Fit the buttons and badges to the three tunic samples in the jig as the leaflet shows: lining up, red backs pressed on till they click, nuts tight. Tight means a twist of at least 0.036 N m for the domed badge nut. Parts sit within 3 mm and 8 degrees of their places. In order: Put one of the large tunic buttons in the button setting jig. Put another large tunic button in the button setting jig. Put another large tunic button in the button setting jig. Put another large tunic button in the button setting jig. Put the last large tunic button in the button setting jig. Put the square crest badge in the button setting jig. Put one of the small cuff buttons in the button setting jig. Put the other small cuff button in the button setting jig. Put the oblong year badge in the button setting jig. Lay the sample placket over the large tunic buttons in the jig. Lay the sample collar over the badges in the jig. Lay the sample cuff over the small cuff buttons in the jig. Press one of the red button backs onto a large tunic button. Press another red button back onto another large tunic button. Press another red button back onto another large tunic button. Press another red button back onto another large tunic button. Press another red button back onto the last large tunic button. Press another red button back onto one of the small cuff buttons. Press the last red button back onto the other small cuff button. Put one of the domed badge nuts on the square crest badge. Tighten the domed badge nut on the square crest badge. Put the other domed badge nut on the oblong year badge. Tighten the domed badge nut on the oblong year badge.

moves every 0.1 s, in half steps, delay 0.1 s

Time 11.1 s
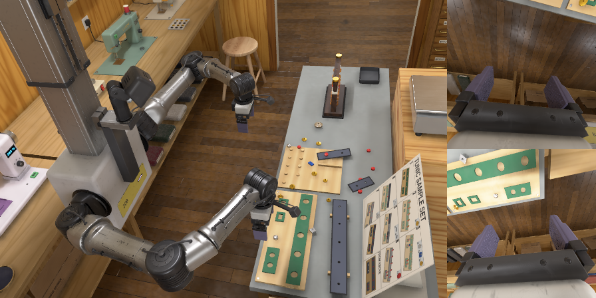C542 R499758438500600500473500404094e438723384 L491755560500600500473500404094e442721624

hold
B500501498
B500503492
B500507484
B500511476
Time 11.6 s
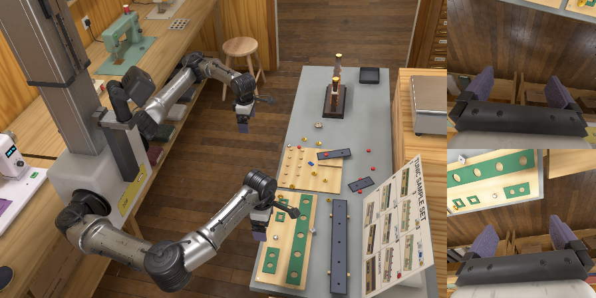C542 R499758436500600500472500404094e437723384 L492755559500600500472500404094e443721624

B500514468
B499517461
B498521454
B498524448
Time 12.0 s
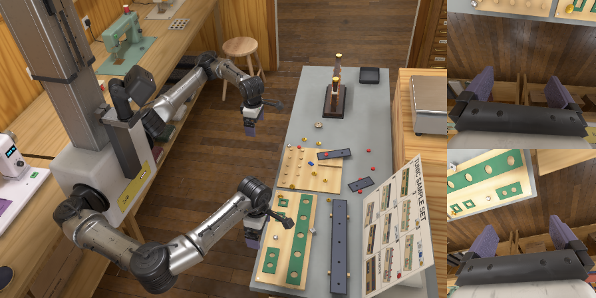C542 R494758429500600500462500407094e428723384 L500755552500600500462500407094e457721622

B496527442
B494530436
B493533431
B490535427
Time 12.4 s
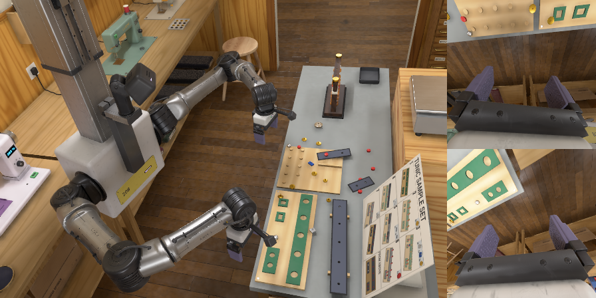C542 R482758419500600500446500416094e410723386 L510755538500600500446500416094e480721616

B487537424
B485538421
B482538420
B479537418
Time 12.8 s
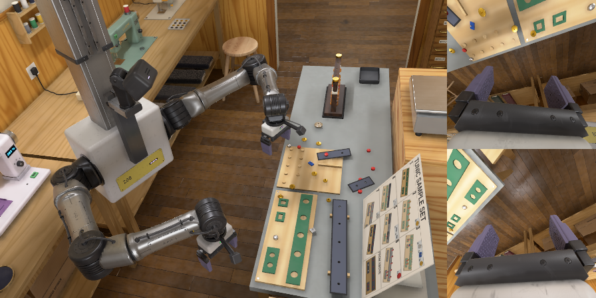C542 R462758413500600500428500431094e385723396 L517755522500600500428500431094e505721604

B476536417
B474535418
B473533419
B472529421
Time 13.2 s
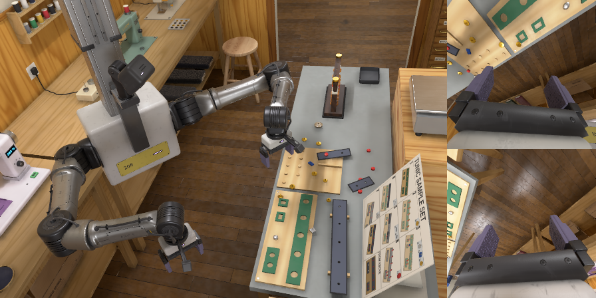C542 R435758413500600500413500451094e357723416 L516755505500600500413500451094e525721587

B472526424
B472523427
B473519432
B474517436
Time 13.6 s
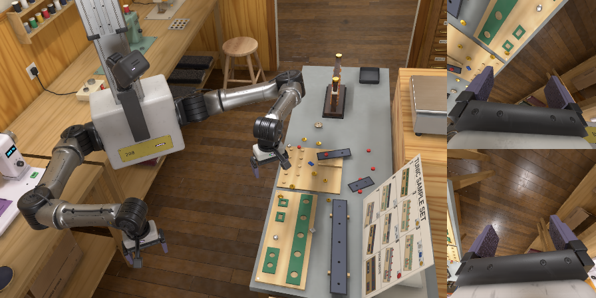C542 R407758420500600500404500472094e332723441 L507755491500600500404500472094e536721569

B476514442
B479511448
B482509454
B484506461
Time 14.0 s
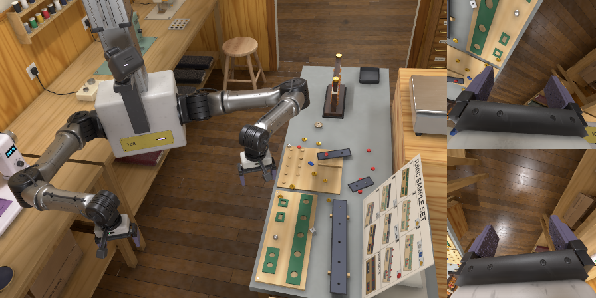C542 R385758430500600500401500489094e315723464 L496755483500600500401500489094e538721553

B487504469
B490504476
B493503484
B497501492
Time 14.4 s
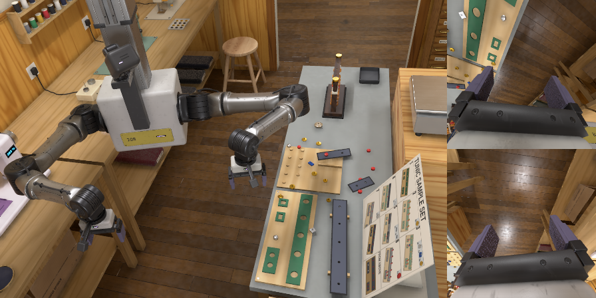C542 R374758436500600500400500498094e306723478 L489755479500600500400500498094e537721544

hold
hold
hold
hold
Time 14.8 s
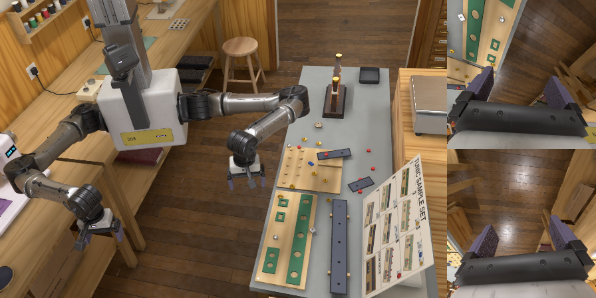C542 R373758436500600500400500499094e305723480 L488755478500600500400500499094e536721543

hold
hold
L500500500500500500460
L503504503500500500460
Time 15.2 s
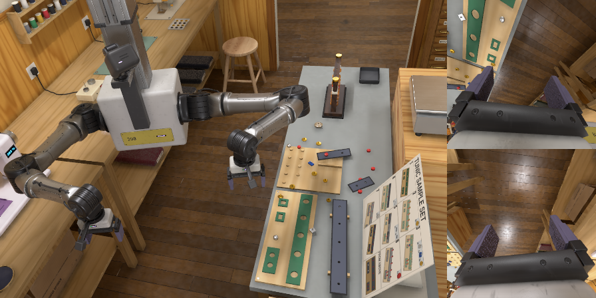C542 R373758436500600500400500499094e305723480 L488755478500600500400500499094e536721543

L508510508498500501460
L518524521493498502500
L529538534487498503460
L542552547482498506460
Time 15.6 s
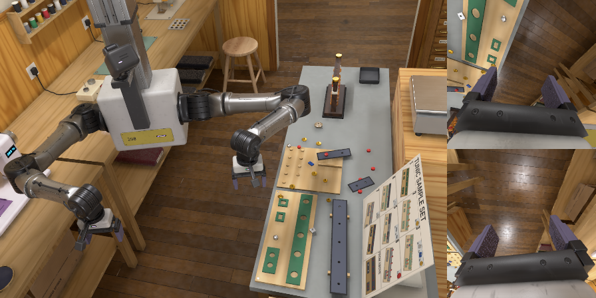C542 R373758436500600500400500499094e305723480 L491759481499600496400499498078e538724547

L550564556480496507460
L553570560480496507460
L555570561480496507460
L555570561479496509464e483576634
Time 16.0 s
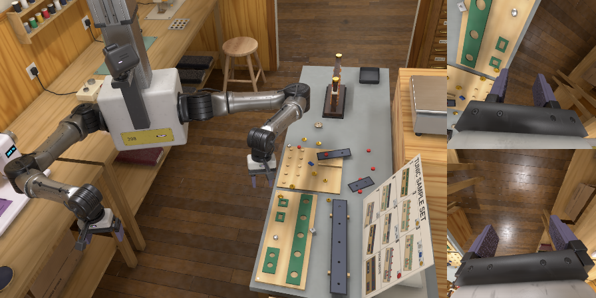C542 R373758436500600500400500499094e305723480 L502773493494598481400493496042e542738570

L555570561479496509500e471572633
L553568560480496507500e461562626
L552566558480496507500e452552618
L542558545482498506500e455540592
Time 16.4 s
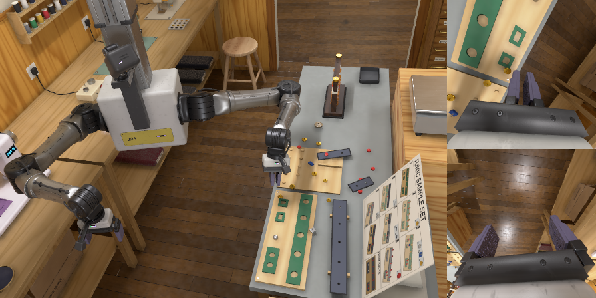C542 R373758436500600500400500499094e305723480 L514788507488593466401486495010e536753599

L531552532487498503500e462534561
L518540513493498502500
L506530499
L501522494
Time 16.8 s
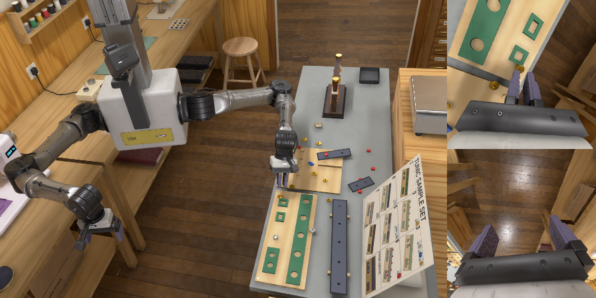C542 R373758436500600500400500499094e305723480 L519798512486590458402482495010e528760613

L498518491500500500500
L498514493
L497510495
L499506498
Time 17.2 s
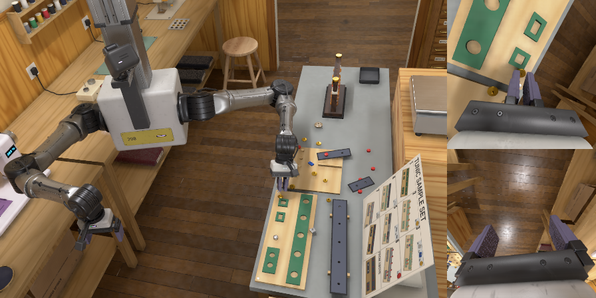C542 R373758436500600500400500499094e305723480 L519802511486590458402482495010e529760612

L500502498
hold
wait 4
L499502498500500498500
L497506495
